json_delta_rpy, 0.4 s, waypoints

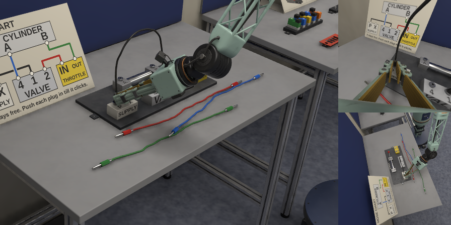R 923 -554 80, 28 -76 -59, -94 -33 -2, 12. Camera 1991 543 977, -65 -55 -52, -68 73 8

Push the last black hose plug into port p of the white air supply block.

{"arm": {"position": {"x": -0.1, "y": 0.0, "z": 0.9}, "rotation": {"roll": 0.3, "pitch": 0.0, "yaw": 0.0}, "grip": 0.17}}
